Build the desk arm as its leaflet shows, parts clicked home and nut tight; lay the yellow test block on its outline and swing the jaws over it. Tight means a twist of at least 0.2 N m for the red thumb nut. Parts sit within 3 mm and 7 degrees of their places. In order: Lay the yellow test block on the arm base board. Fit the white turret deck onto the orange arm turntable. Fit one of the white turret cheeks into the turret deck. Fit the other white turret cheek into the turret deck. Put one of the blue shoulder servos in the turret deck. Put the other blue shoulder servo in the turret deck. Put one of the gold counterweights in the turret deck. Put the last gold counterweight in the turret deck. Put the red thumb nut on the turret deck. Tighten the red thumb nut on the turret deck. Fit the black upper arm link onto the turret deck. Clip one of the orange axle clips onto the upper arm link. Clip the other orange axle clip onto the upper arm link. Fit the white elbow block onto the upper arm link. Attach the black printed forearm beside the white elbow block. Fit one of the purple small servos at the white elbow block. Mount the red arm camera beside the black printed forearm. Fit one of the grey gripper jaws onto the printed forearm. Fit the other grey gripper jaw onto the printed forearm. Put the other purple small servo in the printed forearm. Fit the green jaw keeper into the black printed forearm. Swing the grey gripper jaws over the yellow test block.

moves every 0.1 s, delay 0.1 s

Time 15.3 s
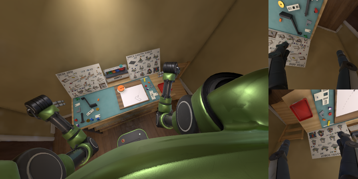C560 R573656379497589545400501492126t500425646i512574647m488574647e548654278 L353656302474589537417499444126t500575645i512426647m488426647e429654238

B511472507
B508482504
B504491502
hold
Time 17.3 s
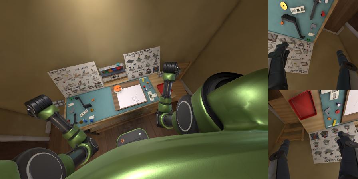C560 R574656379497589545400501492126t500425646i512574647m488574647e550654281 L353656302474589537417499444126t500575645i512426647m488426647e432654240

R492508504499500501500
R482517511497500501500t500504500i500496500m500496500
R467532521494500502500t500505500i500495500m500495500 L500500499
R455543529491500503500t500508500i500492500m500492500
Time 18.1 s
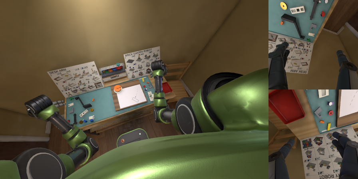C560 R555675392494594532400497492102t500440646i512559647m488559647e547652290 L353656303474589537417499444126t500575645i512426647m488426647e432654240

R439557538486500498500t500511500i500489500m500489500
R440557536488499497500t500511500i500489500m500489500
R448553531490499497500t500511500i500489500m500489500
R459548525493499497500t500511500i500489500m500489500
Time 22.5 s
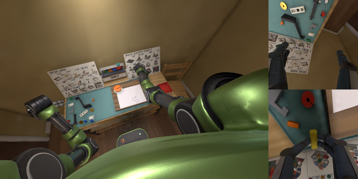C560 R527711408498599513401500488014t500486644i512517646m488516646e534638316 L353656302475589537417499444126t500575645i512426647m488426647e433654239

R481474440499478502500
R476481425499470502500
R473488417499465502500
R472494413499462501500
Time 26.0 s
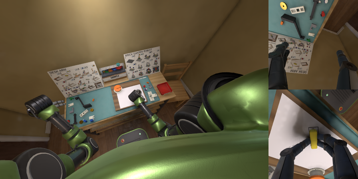C560 R504712345489599506449500414014t500486644i512517646m488516646e554655258 L353656303475589537417499444126t500575645i512426647m488426647e432654240

hold
R501499499
hold
hold
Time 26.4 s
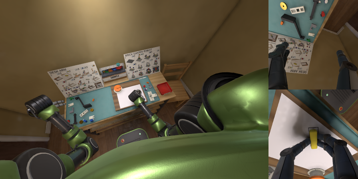C560 R504712345489599506449500414014t500486644i512517646m488516646e554655258 L353656303475589537417499444126t500575645i512426647m488426647e432654240

hold
hold
Rt500512495m500487495
Rt500506498i500494498m500494498
R500500500t500501500i500500501m500500501
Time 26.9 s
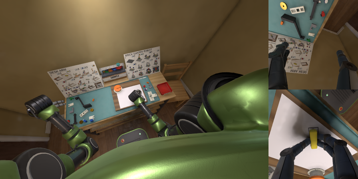C560 R504712345489599506449500414014t500486644i512517646m488516646e554655258 L353656303475589537417499444126t500575645i512426647m488426647e432654240

Rt500499500i500502500m500502500
Rt500498500i500503500m500503500
Rt500497499i500504499m500503499
Ri500503500
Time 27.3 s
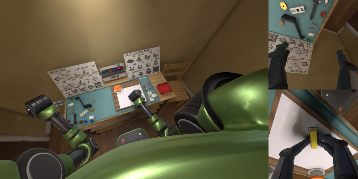C560 R504712345489599506449500414019t500483645i512519646m488519646e554655258 L353656303475589537417499444126t500575645i512426647m488426647e432654240

Rt500498500i500503500
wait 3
R501495499
R502488498
R504480499t500499500i500499500
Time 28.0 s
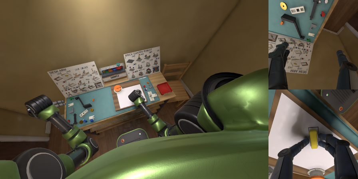C560 R504711345489599506449500414023t500481644i512522646m488521646e554655258 L353656303475589537417499444126t500575645i512426647m488426647e432654240

R508475500499502500500t500498501
R518476506499508500500t500495501i500502501m500503501
R532482514498516499500t500495501
R548489524496527497500t500490500i500508500m500509500
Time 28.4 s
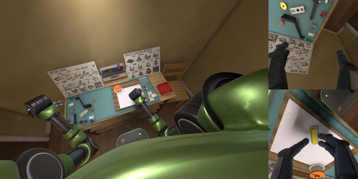C560 R507704346489599506446499416027t500478645i512522647m488522646e553655258 L353656303475589537417499444126t500575645i512426647m488426647e432654240

R561493531495537496500t500490500i500509500m500509500
R569495536494544495500t500494500i500506500m500506500
R573496537494546495500t500492500i500509500m500509500
R568499534495542495500
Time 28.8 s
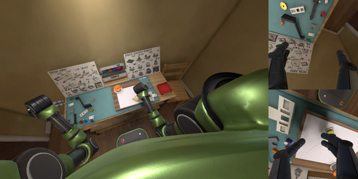C560 R525702355494600504419498442045t500468645i512530647m488530647e548656266 L353656303475589537417499445126t500575645i512426647m488426647e432654240

R557505528496534496500t500495500i500505500
R541513519497523497500m500502500
R524520511
R512520504
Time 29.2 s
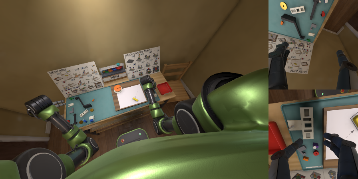C560 R542704363498600500404498474056t500463645i512536647m488536647e546655275 L353656302475589537417499445126t500575645i512426647m488426647e432654240

R504514501500502499500
hold
hold
hold
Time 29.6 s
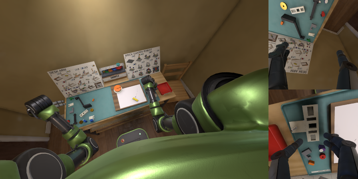C560 R544709364499600500403499477056t500463645i512536647m488536647e546655276 L353656302475589537417499444126t500575645i512426647m488426647e433654240

hold
R501504499t500501500i500499500
R501510499501500500500t500505500i500496500m500497500
R501516499t500501500i500499500m500499500
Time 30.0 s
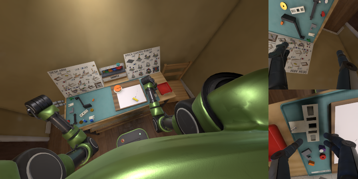C560 R544710364500600500403500477054t500464645i512535647m488536647e546655276 L353656302475589537417499444126t500575645i512426647m488426647e432654240

R501519499t500505499i500496499m500495499
R501519499t500499500i500501500m500499500
R501516500i500501500
R501511499m500502500
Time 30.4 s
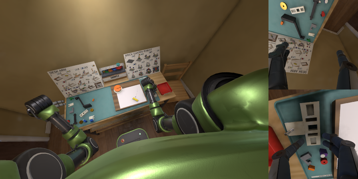C560 R544715364500600500403500477050t500466645i512533646m488533646e546655276 L353656302475589537417499444126t500575645i512426647m488426647e432654240

Rm500501500
hold
hold
R500500499t500504500i500496500m500496500
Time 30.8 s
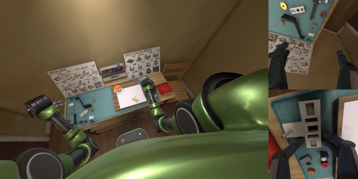C560 R544717364500600500403500477053t500465645i512534647m488534646e546655276 L353656302475589537417499444126t500575645i512426647m488426647e432654240

Rt500505500i500495500m500495500
Rt500505500i500495500
Rt500505500i500495500m500495500
Rt500505500i500495500m500495500
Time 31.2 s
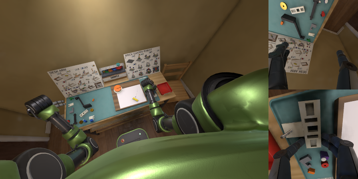C560 R544717364500600500403500477042t500470645i512529647m488529646e546655276 L353656302475589537417499444126t500575645i512426647m488426647e432654240

Rt500501500i500499500m500499500
Rt500506498i500496499m500497499
Rt500512496i500491498m500492498
Rt500516495i500488497m500488497
Ri500488497
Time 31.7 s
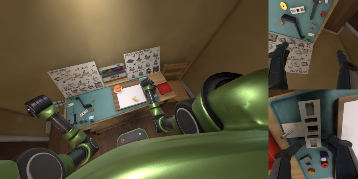C560 R544717364500600500403500477038t500473645i512528646m488528646e546655276 L353656302475589537417499444126t500575645i512426647m488426647e432654240

Rt500515496i500487497m500487497
R501498499 L502500499
R501491499 L508507499499501499500
R500482499501501500500 L518516498497503498500t500496500i500504500m500504500
R499473499503503502500 L532531497494505495500t500495500i500505500m500505500
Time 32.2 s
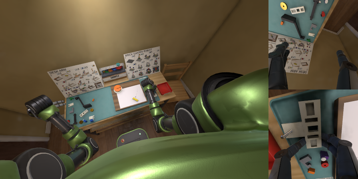C560 R544717364500600500403500477037t500473644i512527646m488527646e546655276 L354657302475589537417499445126t500575645i512426647m488426647e433654240

R496467499506507505500 L544543497491508493500t500497501i500502501m500502501
R489462498511514511500 L553553497487511491500t500485504i500511503m500511503
R481459498517521517500 L558557496485513490500t500493500i500507500m500507500
R472459497521528523500 L560559496483514490500t500492499i500509499m500509499
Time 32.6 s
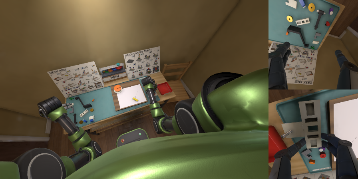C560 R542706364494599508401495485037t500473644i512527647m488527646e547655272 L367670302484594529412500452113t500564648i512435649m488435649e441656232

R466461497522534527500 L561560496482514491500t500496497i500506498m500506498
R460467497521538530500 L561560496482514492500t500492499i500508499m500508499
R457473497519541531500 L558559497483513493500t500490499i500510499m500510499
R455480498516542531500 L549555497486510495500t500489500i500511500m500511500
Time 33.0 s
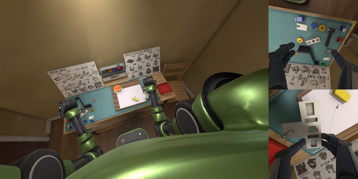C560 R530695365475589537407467516037t500473644i512527647m488527646e549656264 L386689301496599512406501466094t500556646i512445647m488445647e445656227

R455486498512544531500 L537549497490507496500t500489500i500512500m500512500
R454490498509545531500 L523541498494505497500t500496500i500503500m500503500
R454493498505546531500 L512533499t500487499i500510500m500510500
R454495498502547531500 L505522499t500497500i500503500m500503500
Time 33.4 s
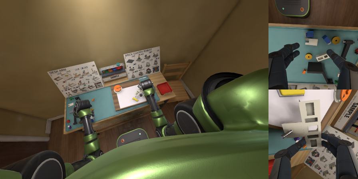C560 R518690365471575559433440543037t500473644i512527647m488527646e550656260 L397703300500600501404501473073t500546646i512455647m488455647e446656225

R454496499498547530500 Lt500497500i500505500m500505500
R454496499494547529500
R454496500490547528500
R453496500486547527500
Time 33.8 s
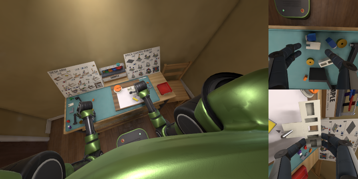C560 R504689366482567572482426565037t500473644i512527647m488527646e550656262 L398709300501600500403501474064t500541646i512460647m488460647e446656224

R453495501483547526500
R452495501480546524500
R451495501477546523500
R449497502473545521500
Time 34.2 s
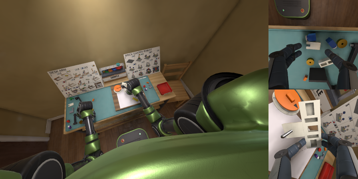C560 R488687366500577564543442570037t500473644i512527647m488527646e541655275 L398709300501600500403502474063t500541646i512460647m488460647e446656224

R449499502470543519500
R447503503467541517500
R447508503466539515500
R451515503467535512500
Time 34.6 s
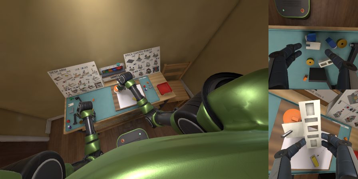C560 R472688366506594535581475553037t500473644i512527647m488527646e530650290 L398709300502600500403502474063t500541646i512460647m488460647e446656224

R459522503471529510500
R472527502479520507500
R485527501
R495521500495505502500
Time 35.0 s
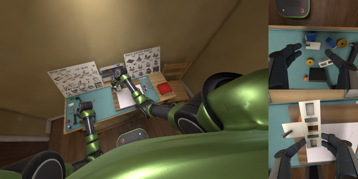C560 R459695367503600504595496531037t500473644i512527647m488527646e524645300 L399709300502600500403502474063t500541646i512460647m488460647e446656223

hold
Rt500514497i500486496
R501501499
hold
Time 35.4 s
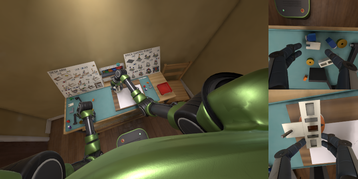C560 R458700367502600501596498528037t500473645i512527646m488527646e524645300 L398709300502600500403502474063t500541646i512460647m488460647e446656224

hold
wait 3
R501498498
hold
hold
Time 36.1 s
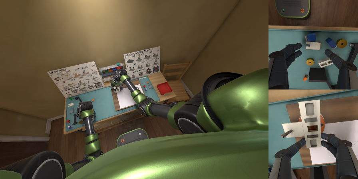C560 R458699367502600501596498528037t500473645i512527646m488527646e524645300 L398709300502600500403502474063t500541646i512460647m488460647e446656224

R501499499
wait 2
R501501500501500501500
R500503500502500502500
R500505499503500502500
R500505499
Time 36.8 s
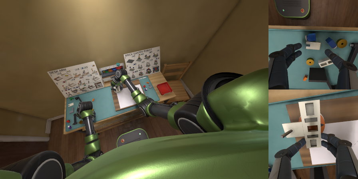C560 R458700367501600502596498528037t500473645i512527646m488527646e524645300 L398709300502600500403502474063t500541646i512460647m488460647e446656224

R501505499
R501505500
R501506499
R501506499
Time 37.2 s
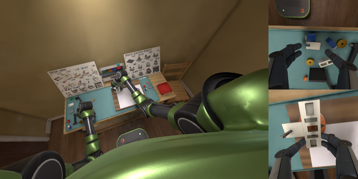C560 R458702367500600504596498528037t500473645i512527646m488527646e525646299 L398709300502600500403502474063t500541646i512460647m488460647e446656224

R501506499
R501505499
R501505500
hold
